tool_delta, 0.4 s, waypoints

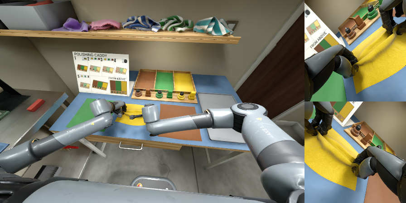R -27 560 368, -1 100 3, -2 -3 100, 0, tips 18 45 120, 25 58 125, 6 54 122, -14 43 57. L -198 562 392, 1 100 2, -23 3 -97, 0, tips 18 -45 119, 25 -61 123, 6 -62 124, -14 -59 121. Base. Head 5 49. Camera 1397, 0 75 66, 100 0 0

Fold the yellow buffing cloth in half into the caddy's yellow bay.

R500501499501500501500t504526486i498479491m500487493r500500500 L500500499499500500500t503475486i498521492m500513496r500503500 B500500500
